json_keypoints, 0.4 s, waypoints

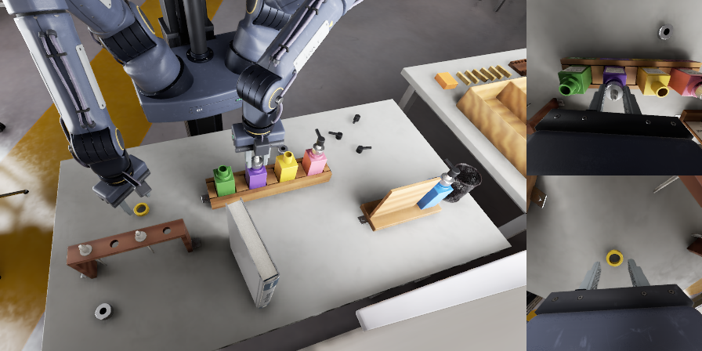R 391 -322 51, 0 0 -100, 55 -83 0, 50. L 449 -17 127, 0 0 -100, 21 98 0, 30. Base. Camera 826 -215 693, -48 28 -83, 44 90 5
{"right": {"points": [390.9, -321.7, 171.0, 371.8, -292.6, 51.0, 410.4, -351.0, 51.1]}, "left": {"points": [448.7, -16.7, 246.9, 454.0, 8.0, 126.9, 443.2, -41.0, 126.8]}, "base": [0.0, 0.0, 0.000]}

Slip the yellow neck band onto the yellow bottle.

{"right": {"points": [391.1, -322.0, 170.9, 371.9, -292.8, 50.9, 410.5, -351.2, 50.9]}, "left": {"points": [448.8, -16.4, 244.3, 455.6, 15.8, 124.4, 441.6, -47.8, 124.3]}, "base": [0.0, 0.1, 0.000]}
